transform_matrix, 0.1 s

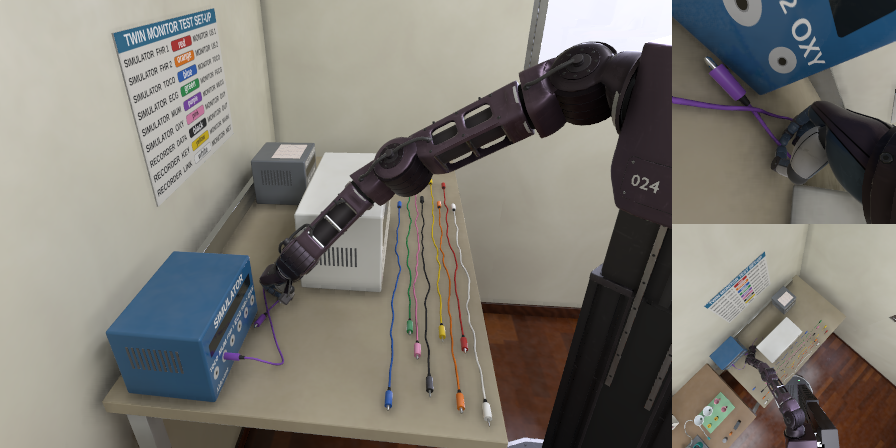R 397 -592 -1, -31 -15 -94, 42 -91 0, 0, tips 15 28 89, 17 40 90, 5 37 60, -8 34 53, -18 33 48. Base. Camera 782 173 666, -51 -71 -49, -80 60 -4
matrix: 0.853 0.419 -0.310 0.397 0.392 -0.908 -0.147 -0.592 -0.343 0.004 -0.939 -0.001; gripper: 0.000; thumb: 0.015 0.028 0.089; index: 0.017 0.040 0.090; middle: 0.005 0.037 0.060; ring: -0.008 0.034 0.053; little: -0.018 0.033 0.048
base: 0.000 0.000 0.000

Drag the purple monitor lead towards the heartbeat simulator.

matrix: 0.852 0.420 -0.312 0.397 0.394 -0.907 -0.147 -0.591 -0.345 0.002 -0.939 -0.001; thumb: 0.017 0.045 0.081; index: 0.020 0.026 0.080; middle: 0.005 0.037 0.059; ring: -0.008 0.034 0.051; little: -0.017 0.033 0.046
